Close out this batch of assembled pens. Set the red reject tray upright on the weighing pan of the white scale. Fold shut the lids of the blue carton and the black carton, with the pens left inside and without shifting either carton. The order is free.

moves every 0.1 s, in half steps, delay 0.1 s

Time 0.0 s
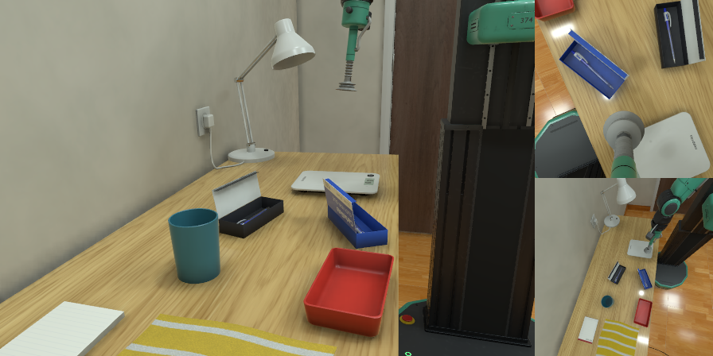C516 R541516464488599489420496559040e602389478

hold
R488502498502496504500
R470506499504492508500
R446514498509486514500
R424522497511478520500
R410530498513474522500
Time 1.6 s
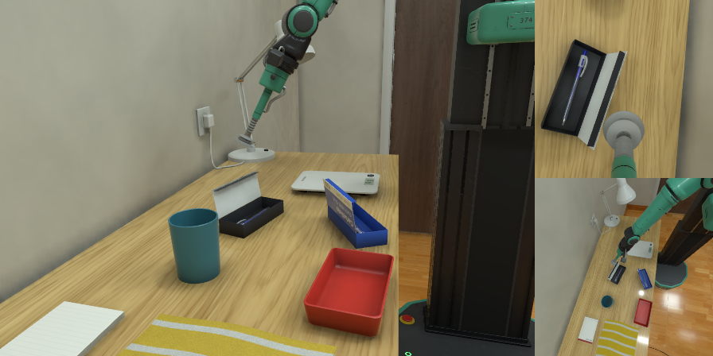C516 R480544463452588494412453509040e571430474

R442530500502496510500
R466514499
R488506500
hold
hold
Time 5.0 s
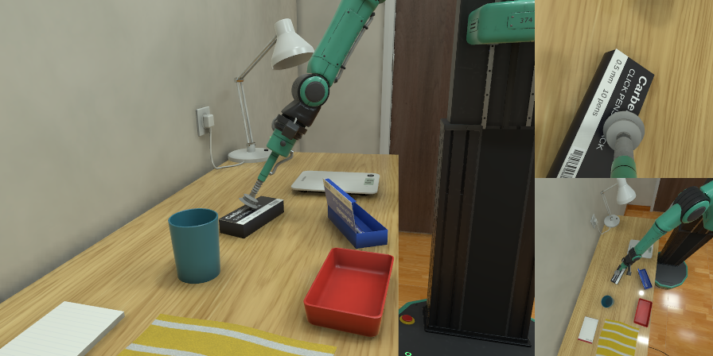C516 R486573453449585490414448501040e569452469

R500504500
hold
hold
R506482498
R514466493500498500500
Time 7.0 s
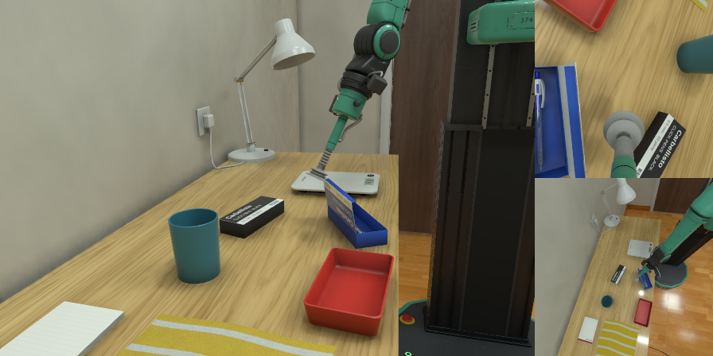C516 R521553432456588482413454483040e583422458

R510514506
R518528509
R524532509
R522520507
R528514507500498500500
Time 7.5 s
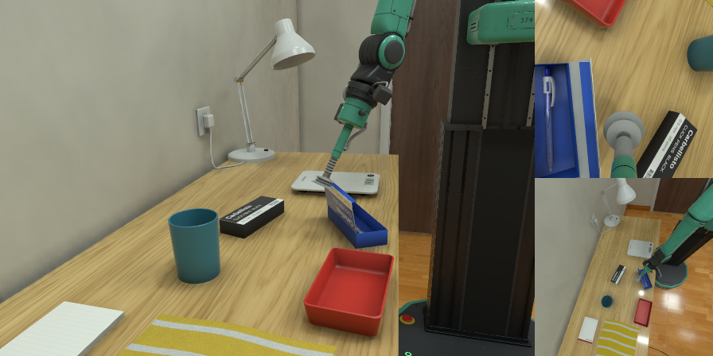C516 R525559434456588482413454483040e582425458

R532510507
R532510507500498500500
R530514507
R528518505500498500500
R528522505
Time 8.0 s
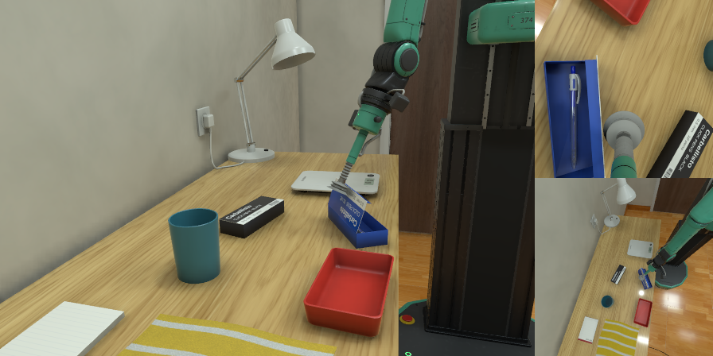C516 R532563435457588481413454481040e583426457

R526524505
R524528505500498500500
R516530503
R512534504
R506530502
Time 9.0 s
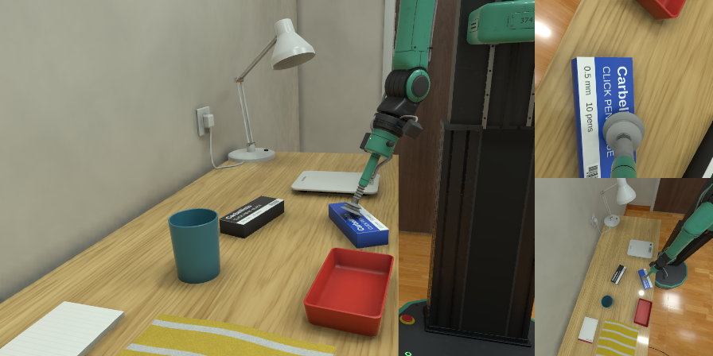C516 R538574436457588481414454480040e582436455

R500482492500498500500
R497466478502494500500
R492468444502488500500
R493484414502482496500
R488490394502480496500
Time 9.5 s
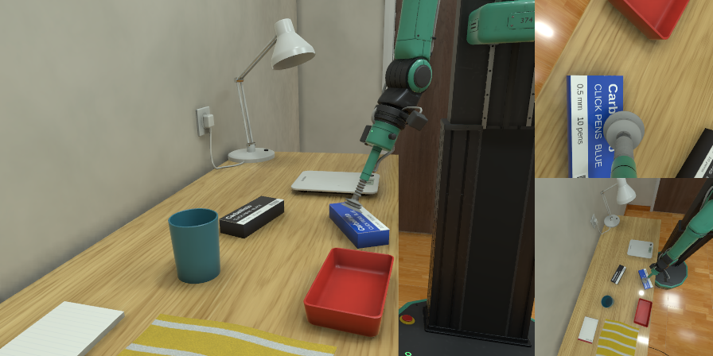C516 R537569425460589478415455473040e584432451

R488492392502482496500
R490492390502482496500
R490492396502482496500
R491492414502486498500
R493494432500490498500
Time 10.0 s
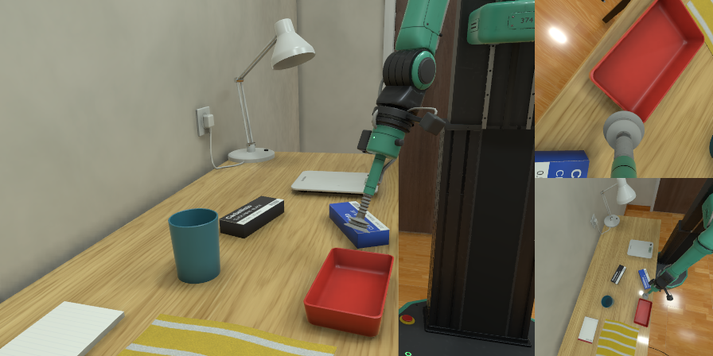C516 R533567399466591475419458459040e587435440

R496496442500492498500
R498494444500492498500
R498494448502492500500
R498494458502494500500
R499498478
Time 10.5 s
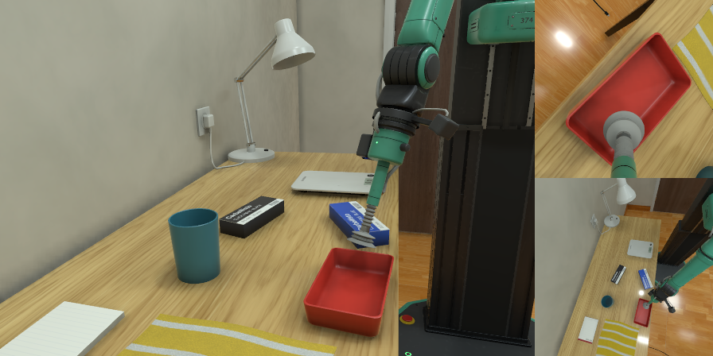C516 R531566385469591474421460453040e588439434

hold
hold
hold
R500498502
hold
R498498504
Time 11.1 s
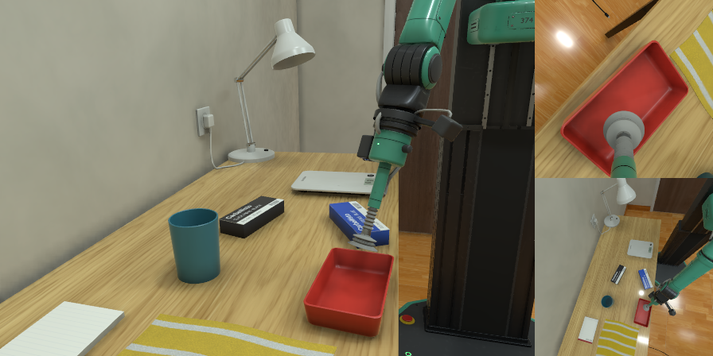C516 R531566384469591474421460453040e588440434

hold
hold
hold
R498510498504500496500
R494522494508500490500
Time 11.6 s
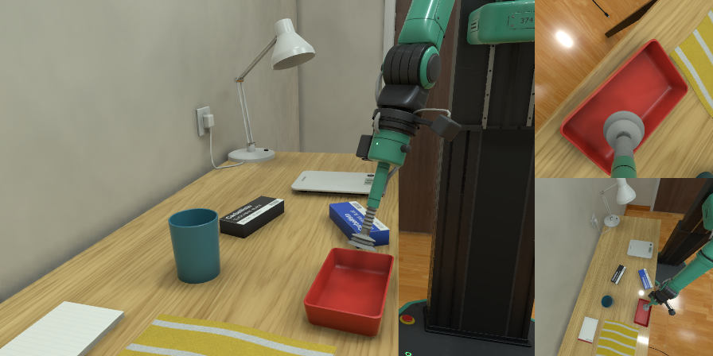C516 R531566384470592474421460453040e588440434

R490536490513500483500
R488544488515500481500
R490546490515500483500
R494542494510500490500
R498538498504500496500
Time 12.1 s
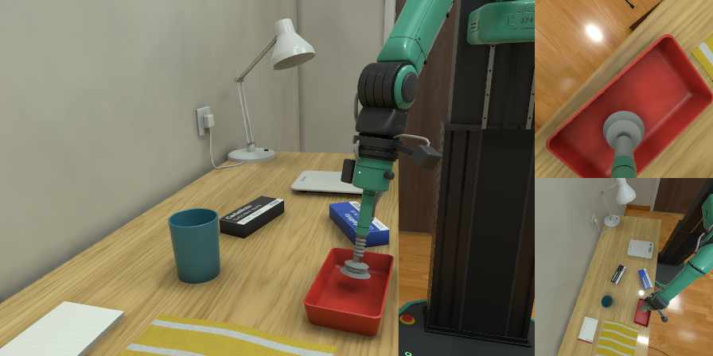C516 R528578381484598486417479449040e585460432

R500534500
R498524500500500500500
R498514500500500500460
R500508502
hold
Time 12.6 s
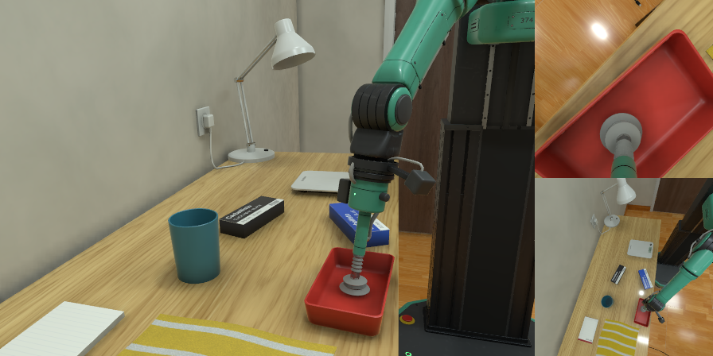C516 R528583381485598486417480449040e586469433

hold
hold
R494502494
hold
hold
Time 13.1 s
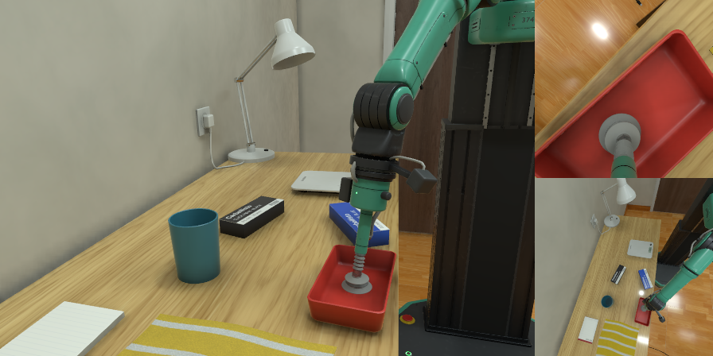C516 R528583382485598487416480449000e586471433

R496502496
hold
R496494498
R496478496
R496458496
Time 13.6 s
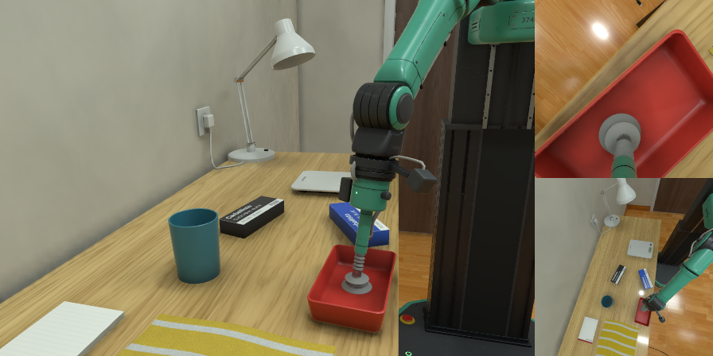C516 R528581382485598486417480449000e586468433

R496444496498502502500
R496444498
R496456498
R498474498
hold
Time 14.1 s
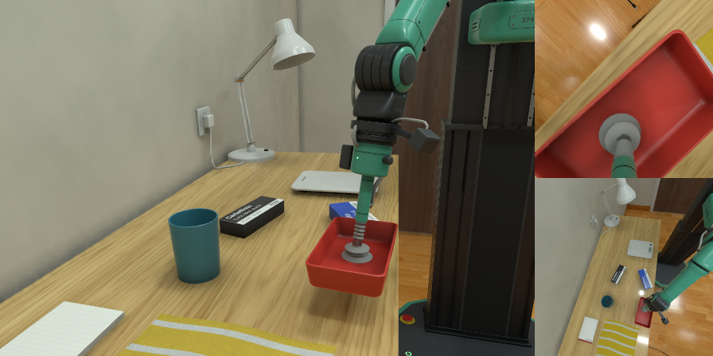C516 R528569382484598486416479450000e585455432

R498500498
R496502498
hold
R496502498498500502500
R496502500
R499502520498502502500
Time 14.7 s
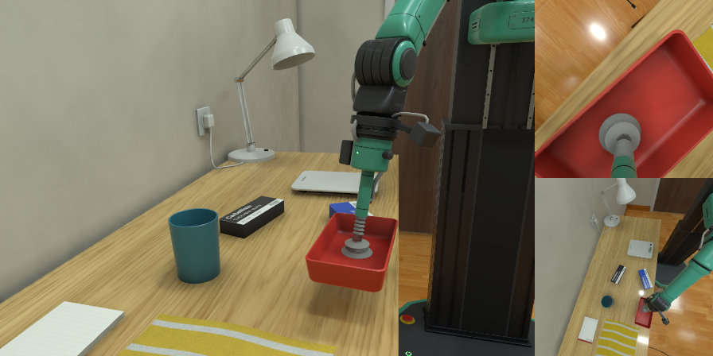C516 R528568382484598486416479450000e585452432

R502502544498506500500
R503502572498510500500
R504502592500512500500
R508502602500514500500
R508500604500516502500
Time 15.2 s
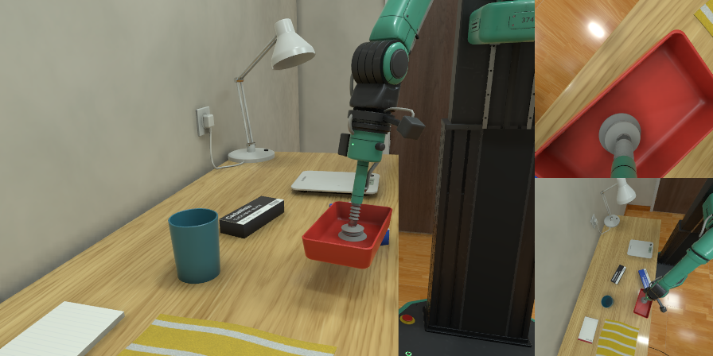C516 R530568398483598486413479456000e583444437

R508502604500518502500
R506502604500518500500
R506502604500518500500
R506502604500520500500
R508502604502522502500
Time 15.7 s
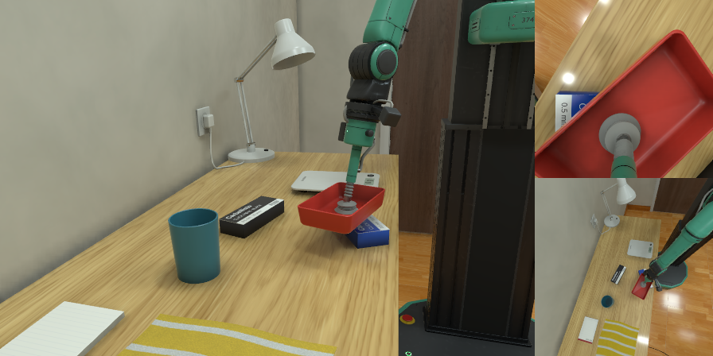C516 R533568428481598489406479473000e579432452

R506500606502522502500
R506500606500522502500
R506500606500524500500
R506502606500526500500
R506502608500526502500
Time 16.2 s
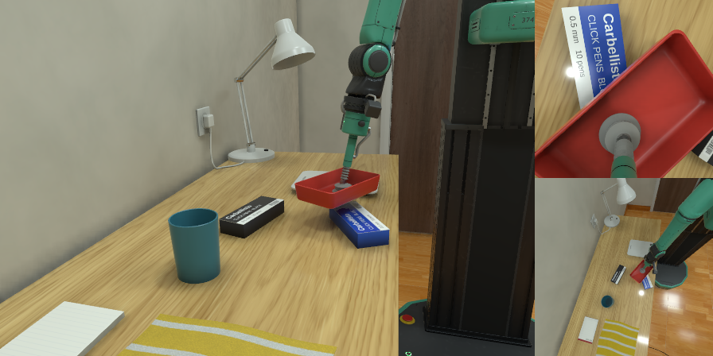C516 R536568456479598494402479493000e577428466

R506502610500526502500
R508502610500526502500
R506502610500528502500
R508502610500528500500
R506502608500528500500
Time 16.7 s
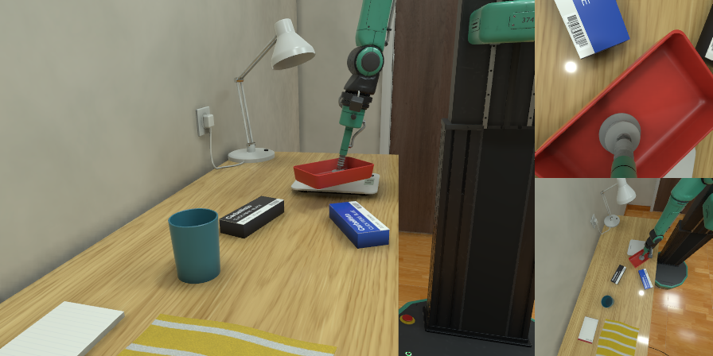C516 R539568483478598500404479517000e576426483

R508506606500530502500
R508514594500526502500
R505520582500522502500
R503522566500518502500
R500518548502512502500
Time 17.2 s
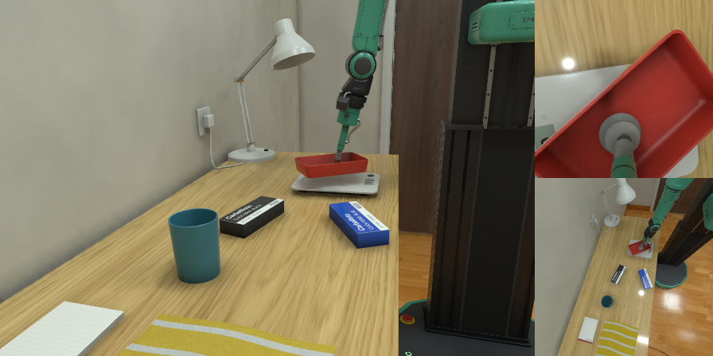C516 R542571505479598504409479537000e576428496

R499510526502506502500
R498504508e538514495
Re542512488
Re532510491
Re524508493
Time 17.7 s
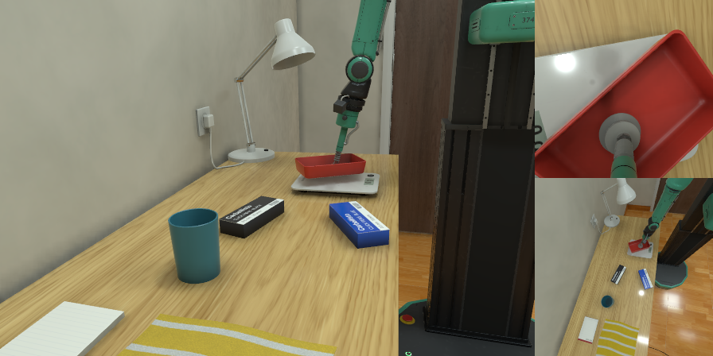C516 R542573510479598505411478540000e579431500

hold
hold
R498512500500500500500
R498524500
R498528498500500500500
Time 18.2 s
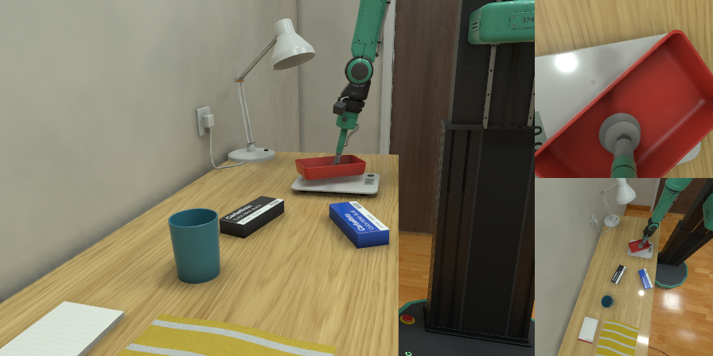C516 R542576510480598505411479540000e578433500

R498524498
R498516500
R498510500
hold
hold
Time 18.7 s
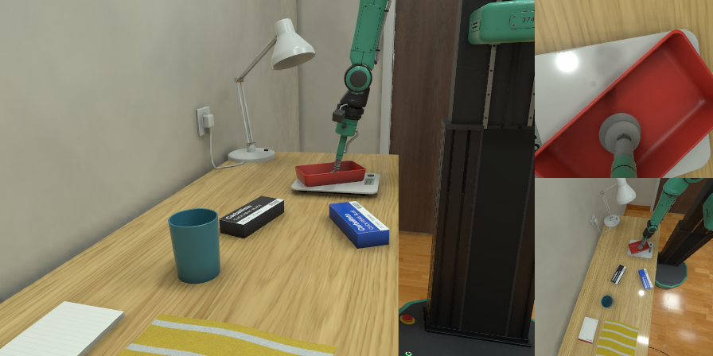C516 R542579510480598505411480540000e577436500

R498508498500500498530
hold
R500508498500500500500
hold
R502502500
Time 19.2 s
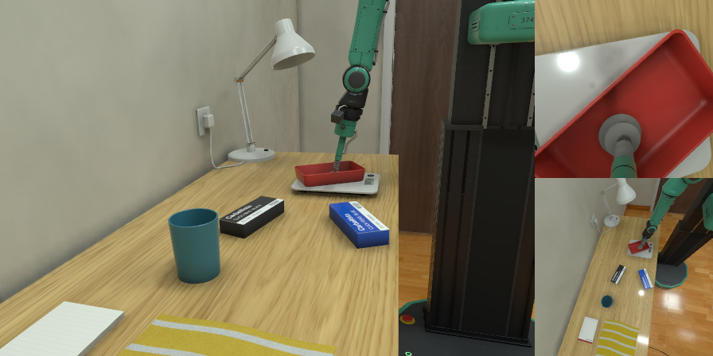C516 R541580510481598505411480540040e577437500

hold
R504494500
R504476500500500504500
R502454498502500508500
R498430498505502514500
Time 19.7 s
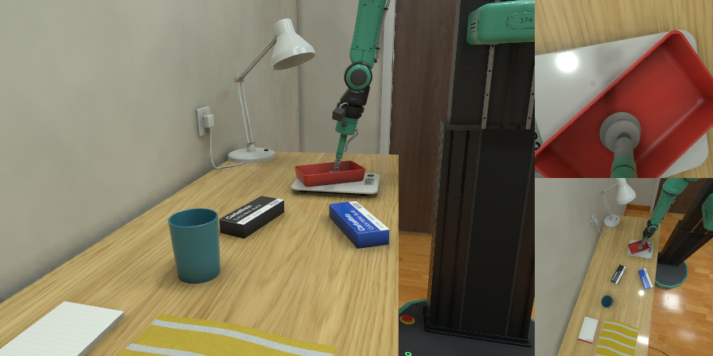C516 R542575510478597505411478540040e578432500

R500414498505502518500
R502404500507500524500
R502402500507500526500
R502420498507500522500
R500446498505500516500
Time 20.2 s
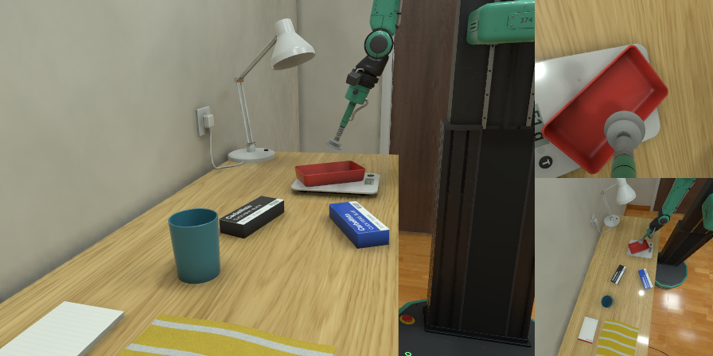C516 R542553510461591510417460539040e587416498

R500472498502500510500
hold
hold
hold
hold
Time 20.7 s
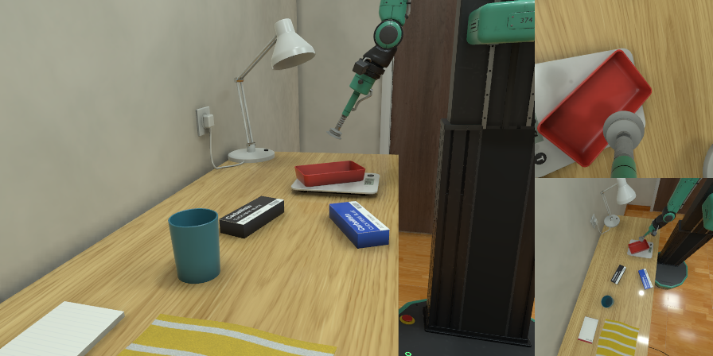C516 R542548510455589512420454539040e590411497

hold
R500500498
R500500496
hold
hold
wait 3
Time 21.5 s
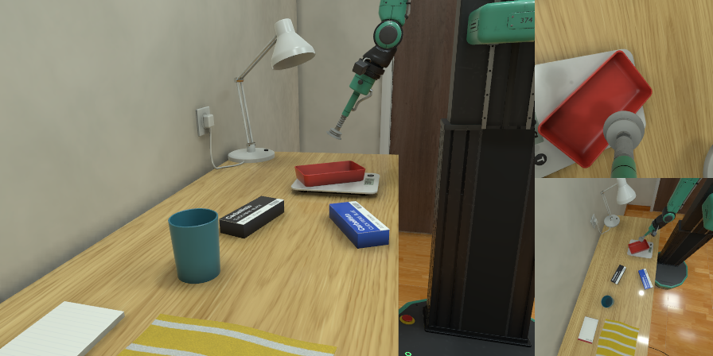C516 R542548509455589512420455539040e590411496

hold
hold
hold
hold
hold
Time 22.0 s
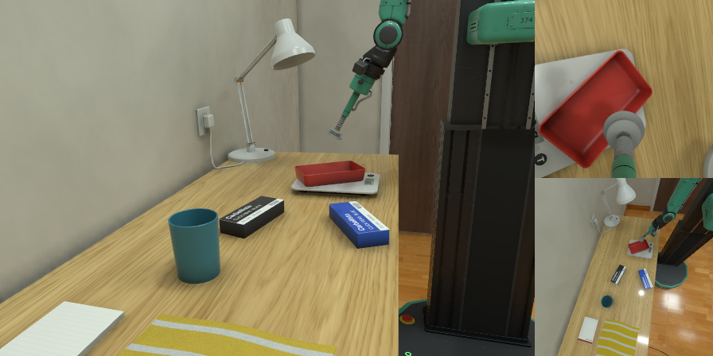C516 R542548509455589512420455539040e590411496

done
